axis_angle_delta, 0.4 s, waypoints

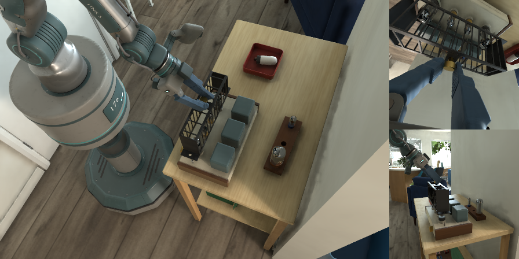R 521 -40 236, 66 -6 -75, 8 100 0, 23. Camera 687 -519 1038, -20 41 -89, 97 22 -11

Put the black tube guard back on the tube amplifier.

position: 0.1 0.1 -4.1; gripper: 0.0
